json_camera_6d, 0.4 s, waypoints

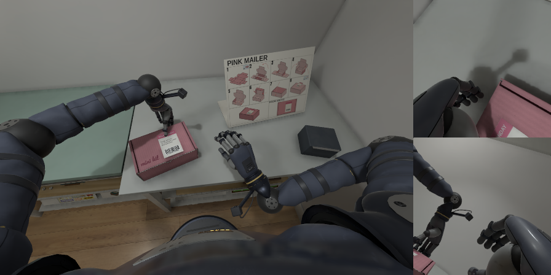R 46 24 528, -52 -43 74, -22 -77 -60, 39, tips 15 20 125, 21 74 125, 4 74 125, -12 74 122, -28 76 110. L -165 -38 675, 0 88 47, 0 47 -88, 74, tips 14 -5 125, 21 -94 125, 4 -94 126, -13 -95 122, -27 -94 107. Base. Head -9 56. Camera 1411, 0 -56 -83
{"right": {"position": [0.046, 0.024, 0.528], "rotation": [-0.825, 0.473, -0.310, -0.216, -0.770, -0.600], "gripper": 0.039, "thumb": [0.015, 0.020, 0.125], "index": [0.021, 0.074, 0.125], "middle": [0.004, 0.074, 0.125], "ring": [-0.012, 0.074, 0.122], "little": [-0.028, 0.076, 0.110]}, "left": {"position": [-0.165, -0.038, 0.675], "rotation": [1.000, -0.003, -0.002, 0.000, 0.468, -0.884], "gripper": 0.074, "thumb": [0.014, -0.005, 0.125], "index": [0.021, -0.094, 0.125], "middle": [0.004, -0.094, 0.126], "ring": [-0.013, -0.095, 0.122], "little": [-0.027, -0.094, 0.107]}, "base": [0.000, 0.000, 0.000], "head": [-0.165, 0.984]}

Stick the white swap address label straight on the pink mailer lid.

{"right": {"position": [0.046, 0.023, 0.530], "rotation": [-0.825, 0.473, -0.311, -0.217, -0.772, -0.598], "gripper": 0.039, "thumb": [0.015, 0.019, 0.125], "index": [0.021, 0.074, 0.125], "middle": [0.004, 0.075, 0.125], "ring": [-0.012, 0.074, 0.122], "little": [-0.028, 0.076, 0.110]}, "left": {"position": [-0.163, -0.041, 0.662], "rotation": [1.000, -0.010, 0.004, 0.010, 0.658, -0.753], "gripper": 0.056, "thumb": [0.014, -0.022, 0.125], "index": [0.021, -0.094, 0.125], "middle": [0.004, -0.094, 0.126], "ring": [-0.013, -0.095, 0.122], "little": [-0.028, -0.095, 0.107]}, "base": [0.000, 0.000, 0.000], "head": [-0.163, 0.983]}
